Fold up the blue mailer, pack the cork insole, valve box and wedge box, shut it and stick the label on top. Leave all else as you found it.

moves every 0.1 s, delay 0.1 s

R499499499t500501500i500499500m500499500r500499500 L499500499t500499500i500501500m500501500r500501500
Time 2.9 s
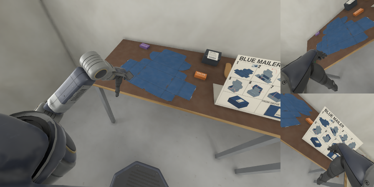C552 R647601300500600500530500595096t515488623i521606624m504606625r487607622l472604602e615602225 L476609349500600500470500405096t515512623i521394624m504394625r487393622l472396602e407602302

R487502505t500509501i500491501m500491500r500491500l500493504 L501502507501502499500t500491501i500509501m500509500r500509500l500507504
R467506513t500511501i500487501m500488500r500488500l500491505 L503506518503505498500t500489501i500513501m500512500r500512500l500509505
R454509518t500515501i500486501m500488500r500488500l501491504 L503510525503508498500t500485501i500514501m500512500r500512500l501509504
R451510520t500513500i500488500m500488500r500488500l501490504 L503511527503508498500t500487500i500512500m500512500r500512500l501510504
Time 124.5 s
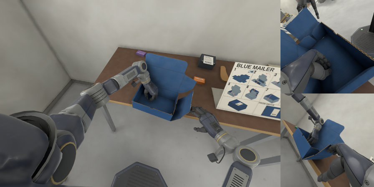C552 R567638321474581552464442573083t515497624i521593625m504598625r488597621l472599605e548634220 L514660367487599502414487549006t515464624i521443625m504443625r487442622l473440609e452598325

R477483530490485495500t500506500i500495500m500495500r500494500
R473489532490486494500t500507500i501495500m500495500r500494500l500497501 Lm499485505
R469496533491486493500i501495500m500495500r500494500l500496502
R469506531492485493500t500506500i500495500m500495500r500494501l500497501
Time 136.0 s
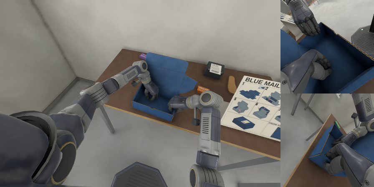C552 R549649336508598519409500541004t516535624i522554625m504555625r487555621l473555609e557630252 L515660366487599502414488550006t515464624i521443625m504442626r487442622l473440609e451597324

Rr501496499l499499500 B534478525
B523485517
R498499498 B510493508
hold
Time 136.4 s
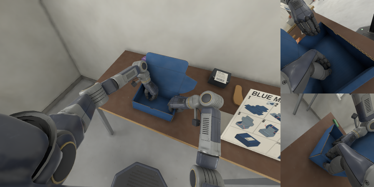C552 R548649335508598519409500541004t516535624i522554625m504555625r488555621l472555609e556630250 L514660365487599502414487550006t515464624i521443625m504443625r487442622l473440609e449597323

hold
Ri497485493l500498499
hold
Lm499499500
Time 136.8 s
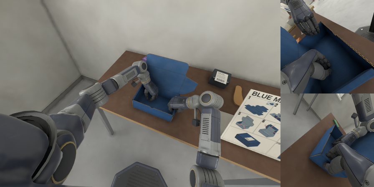C552 R549649336508598519409500541004t515535624i519554625m504555625r488555621l472554609e558630252 L515660366487599502414488550006t515464624i521443625m504443625r487442622l473440609e452597324

Ri500486494r500496498
hold
hold
hold
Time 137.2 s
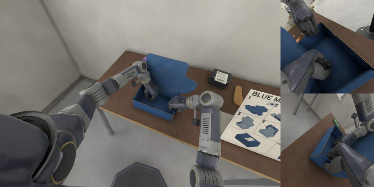C552 R549649336508598519409500541004t515535624i519554625m504554625r487554621l472554609e557630252 L515660366487599502414487550006t515464624i521443625m503443625r487442622l473440609e451597324

L500499499m501499500
hold
hold
hold
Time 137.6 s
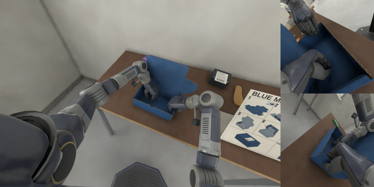C552 R549649336508598519409500541004t515536624i519555625m504554625r487554621l472553608e557630252 L515660366487599502414487550006t515464624i521443625m504442625r487442622l473440609e451597324

Lm500501500
L498497496502500498500t500507500i500493500m500494500r500493500l500493500
Rt502524490 L495491490507499493500t500515500i500484500m500486500r501488500l500486500
L492484485510497489500t500523500i500477500m500477500r501482500l499483501
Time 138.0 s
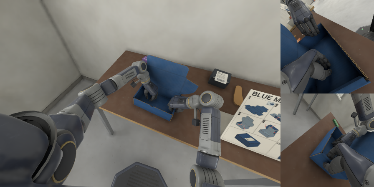C552 R549649336508598519409500541004t515536624i519555625m504554625r487554621l472553608e557630251 L514659364491599507413489549018t515470624i521437625m504437625r487436622l473433609e445600321

L490479482510495488500t500526500i500474500m500475500r501479501l498478500
L491476482510493488500t500526500i500475500m500475500r500475500l500479498
L493473482509491488500m500483500r500480500l501485497
L494470481507490488500r499487499l501491496e476517470
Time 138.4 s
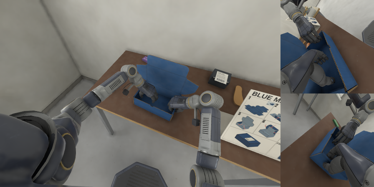C552 R549649336508598519409500541004t515536624i519555625m504554625r487553621l472553608e558630252 L511648358508597522408499538079t515500625i521406626m504407626r488408622l472408608e429611308

L494467479504490491500r500495499l500495498
L493465476501489493500
L493466474498490495500
L494471477497492497500
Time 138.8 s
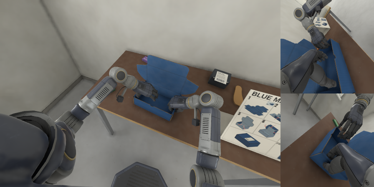C552 R549649336508598519409500541004t515536624i519555625m504554625r487553621l472553608e558630252 L508634348516595526403510523084t515503625i521404626m504404625r488403621l472403606e422616298

Rt501524490i501484493 L497484487
L500495496499499500500
hold
hold
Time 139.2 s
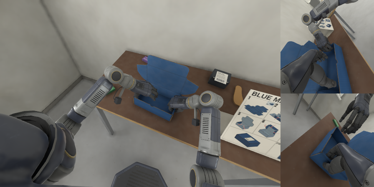C552 R549649336508598519409500541004t516535624i521555625m504554625r487553621l472553608e558630252 L507630345515596525402511519084t515503625i521404626m504404625r488403621l472403606e422617297

hold
hold
L499499498
L499499497
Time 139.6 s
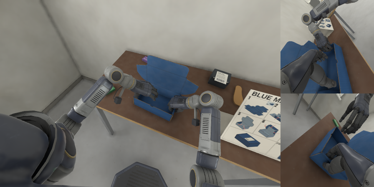C552 R549649336508598519409500541004t516535624i522555625m504554625r487553621l472553608e558630252 L507630345515596525402511519084t515503625i521404626m504404625r488403621l472403606e421617297

hold
Rt499524490i498485493r501498499 L500499499
hold
hold
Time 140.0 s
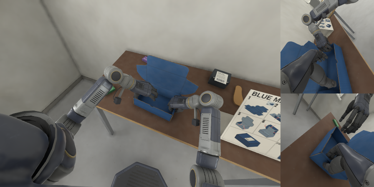C552 R549649336508598519409500541004t515536624i520555625m504554625r488553621l472553608e558630252 L507629345515596525402511519084t515503625i521404626m504404625r488403621l472403606e421617296

R497499501500499500500 L499487500497498502500
R492499504500497500500 L499467503492496504500
R489499506500496500500 L499454505490495506500e501464543
R488499507500497500500 L499452506489494506500e503459542
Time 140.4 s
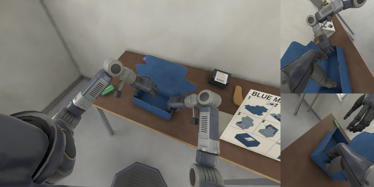C552 R547649338508598519407500538004t515536624i519555625m504554625r488553620l472553608e558630254 L506617346509598516401507513084t515503625i521404626m504404625r488403621l472403606e422607308

R488499507501497500500 L498452505488494506500e505460536
R488499506501496500500i501484493r500499500 L498452504488494506500e509460532
R491499504 L499464503492496504500
R496499501500499500500 L500484501
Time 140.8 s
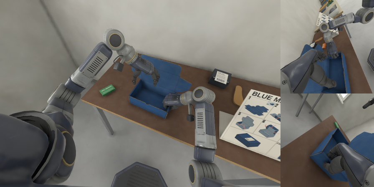C552 R542649341507598520406500534004t516536624i522555625m504554625r488553621l472553608e557629256 L505598348500600501400500505084t515503625i521404626m504404625r488403621l472403606e425591321

L500497499499500500500
hold
hold
hold
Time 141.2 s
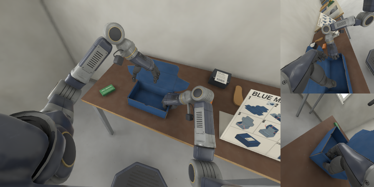C552 R541649341507598519406500533004t516535624i523555625m504554625r488553621l472553608e557629257 L505598348500600500400500505084t515503625i521404626m504404625r488403621l472403606e425591321

hold
R501499499 L500501500
hold
hold
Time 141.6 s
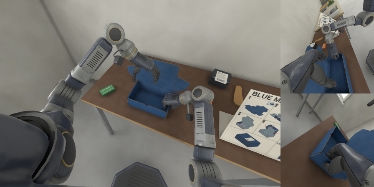C552 R542649341507598519406500533004t516535624i523555625m504554625r488554621l472553608e557629257 L505598348500600500400500505084t515503625i521404626m504404625r488403621l472403606e425591321

Rt499523491i497485494r500498499
Rt499511496i498493497m500496498r500499499
R500498499t501500500i501500500m500501500r500501500
Rt500499500i501502500m500502500r500502500l500502500
Rt500498500i501503500m500503500r500503500l500503500
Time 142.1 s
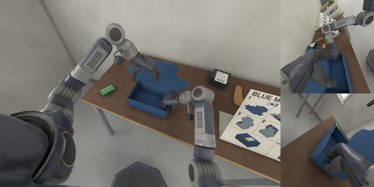C552 R542649341507598519406500533005t516534624i522555625m504554625r488554621l472553608e557628257 L505598348500600500400500505084t515503625i521404626m504404625r488403621l472403606e425591321

Rt500497500i501504500m500504500r500504500l500505500
R501496499t499492500i500510500m500510500r500510500l499511501
R502478498500501500500t499484500i500517500m500517500r500514501l499516501
R505460497500503501500t499485500i499518500r500518501l500519501
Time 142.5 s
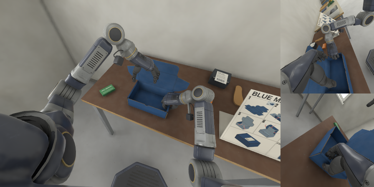C552 R542647341507598519406500533019t516528624i523563625m504562625r488561621l472562609e558628258 L505598348500600500400500505084t515503625i521404626m504404625r488403621l472403606e425591321

R514457496501510504500i499512500m500513500r500514500l500514500
R524462493502517506500r500509500l501510500
R534468490503524508500i499502500
R541472488503528509500 L501499498
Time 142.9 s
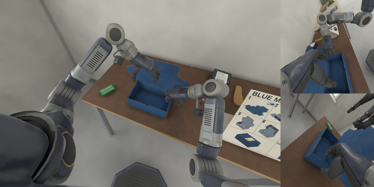C552 R549629339504598521414493551047t515516624i522578625m504578625r488578622l472580610e559627259 L505598348500600500400500505084t515503625i521404626m504404625r488403621l472403606e425591321

R544474488503530510500
R543474488503531510500
R543474488504531510500
R543474488504530510500
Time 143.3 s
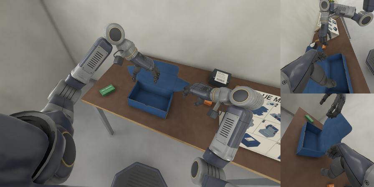C552 R568618334500597525448479583048t515515624i521578625m504578625r488579622l472581610e560629256 L505598348500600500400500505084t515503625i521404626m504404625r488403621l472403606e425591321

R542473488503530510500
R539475489503529509500
R524485492502518506500
R508495497
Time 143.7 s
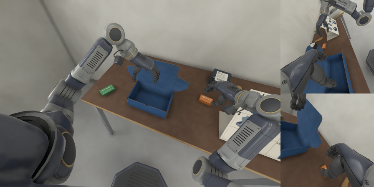C552 R584608330498595530487470594048t515515624i521578625m504578625r488579622l472581610e561628257 L505598348500600500400500505084t515503625i521404626m504404625r488403621l472403606e425591321

hold
hold
hold
hold
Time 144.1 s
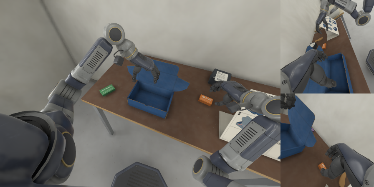C552 R586607330497595531493469595048t515515624i521578625m504578625r488579622l472581610e562628257 L505598348500600500400500505084t515503625i521404626m504404625r488403621l472403606e425591321

hold
R499499499
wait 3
R500498499 L500498499
R500493499e498493502 L500493499e500492500
R500486499e497485501 L500485499e500485500
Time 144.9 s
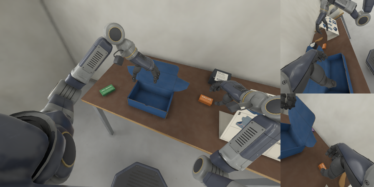C552 R586606330497595531493469595048t515515624i521578625m504578625r488579622l472581610e562628258 L505598348500600500400500505084t515503625i521404626m504404625r488403621l472403606e425591321

R500479499e499479501 L500479499e501479500
R500474498e502477503 L500474498e501477502
R500475498e502477504 L500475498e501477502
R500478499e500479502 L500478499e501479501
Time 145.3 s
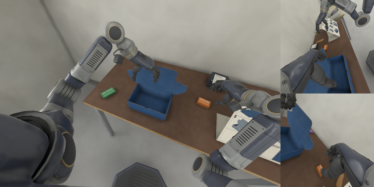C552 R586605330497595531493469595048t515515624i521578625m504578625r488579622l472581610e562627259 L505596348500600500400500505084t515503625i521404626m504404625r488403621l472403606e425590322

R500479499e500479501 L500479499e501479501
R500479499e500480500 L500479499e501480500
R500479499e500480500 L500480499e501480500
R500480499e500480500 L500480499e500480500
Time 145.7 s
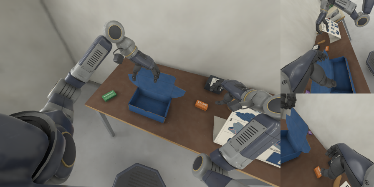C552 R586605330497595531492469595048t515515624i521578625m504578625r488579622l472581610e562628259 L505596348500600500400500505084t515503625i521404626m504404625r488403621l472403606e425591322

R500480499e500480500 L499480499e500480500
R500480499e500480499 L499480499e500480500
R500483498e498481496 L500484498e500482499
R500490498e497487495 L500490498e500488498
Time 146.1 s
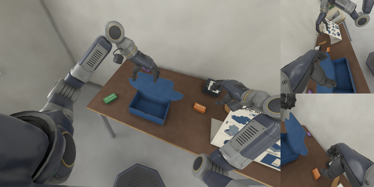C552 R586606330497595531492469595048t515515624i521578625m504578625r488579622l472581610e562627258 L505597348500600500400500505084t515503625i521404626m504404625r488403621l472403606e425590321

hold
R500500499 L500499499
hold
hold
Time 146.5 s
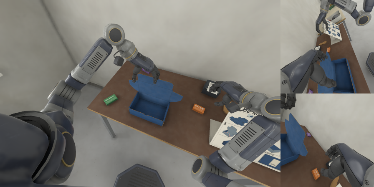C552 R586607330497595531492469595048t515515624i521578625m504578625r488579622l472581610e561628257 L505598348500600500400500505084t515503625i521404626m504404625r488403621l472403606e425591321

hold
B501499498
B506494493
B513487486
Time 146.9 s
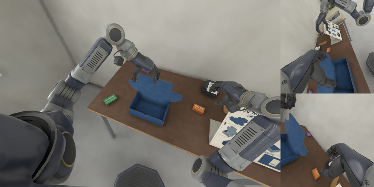C552 R586606330498595531492469595048t515515624i521578625m504578625r488579622l472581610e562628258 L505598348501600500400501505084t515503625i521404626m504404625r488403621l472403606e426591322

B520480478
B525474470
B531468464
B536462458
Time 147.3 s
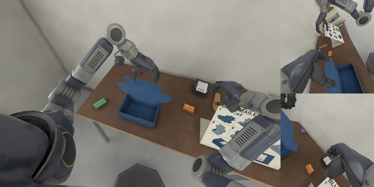C552 R587607330498595531492469595048t515515624i521578625m504578625r488579622l472581610e562628258 L506598348500600500400500505084t515503625i521404626m504404625r488403621l472403606e426591321

B540458453
B542455450
B544452447
B546451445
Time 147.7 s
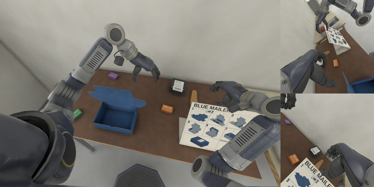C552 R586607330497595531492469595048t515515624i521578625m504578625r488579622l472581610e558628257 L505598348500600500400500505084t515503625i521404626m504404625r488403621l472403606e420591318

B546451445
B545451446
B543453449
B540457452
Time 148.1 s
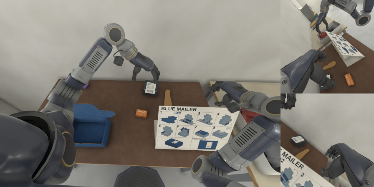C552 R586607329497595531492469595048t515515624i521578625m504578625r488579622l472581610e561628257 L505598348500600500400500505084t515503625i521404626m504404625r488403621l472403606e424591320

B536461456
B532466461
B528472468
B522478475
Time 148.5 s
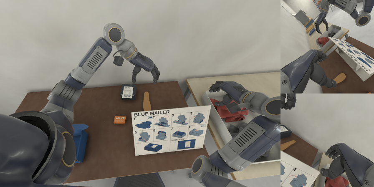C552 R585607329497595531493469595048t515515624i521578625m504578625r488579622l472581610e560628257 L504598347500600500400500505084t515503625i521404626m504404625r488403621l472403606e423591321

B515485483
B508492491
hold
hold
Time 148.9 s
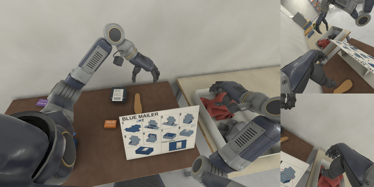C552 R585607329497595531492469595048t515515624i521578625m504578625r488579622l472581610e560628257 L504598347500600500400500505084t515503625i521404626m504404625r488403621l472403606e423591320

hold
hold
hold
hold
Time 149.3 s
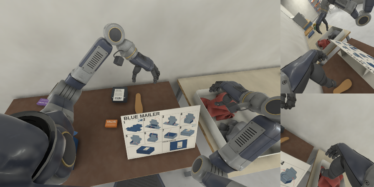C552 R586607330497595531492469595048t515515624i521578625m504578625r488579622l472581610e561628258 L505598348500600500400500505084t515503625i521404626m504404625r488403621l472403606e425591321

hold
hold
hold
hold
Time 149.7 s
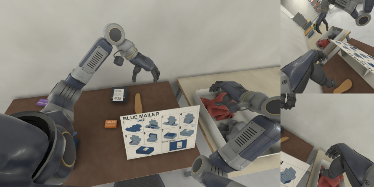C552 R586607330497595531492469595048t515515624i521578625m504578625r488579622l472581610e561628257 L505598348500600500400500505084t515503625i521404626m504404625r488403621l472403606e425591321

L498520506500499500500
L496541514500498500500
L494548516500497500500
L493547516500497500500e497520485
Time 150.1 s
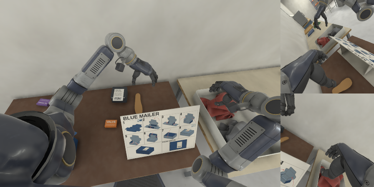C552 R586607330497595531492469595048t515515624i521578625m504578625r488579622l472581610e561628257 L503612353500600500400500502084t515503625i521404625m504404625r488403621l472403606e424599316

L493547515501497500500e498517486
L493547515501497500500
L494547515
L494547516500498500500
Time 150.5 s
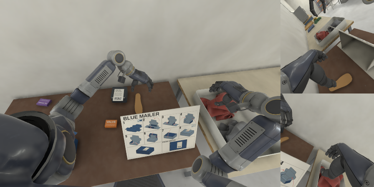C552 R586607330497595531492469595048t515515624i521578625m504578625r488579622l472581610e561628257 L501631359500600500400500498084t515503625i521404625m504404625r488403621l472403606e424605312

L494547516501497500500
L494547515501497500500e506509495
L494547515501497500500
L494546516501497500500
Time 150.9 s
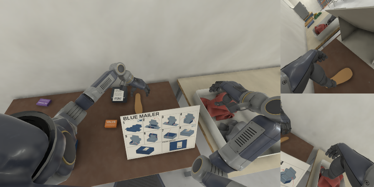C552 R586607330497595531492469595048t515515624i521578625m504578625r488579622l472581610e561628257 L498655368500600500400500494084t515503625i521404625m504404625r488403621l472403606e427611307

L494546515500497500500
L495546515
L496547513501498500500
L496544510501498500500
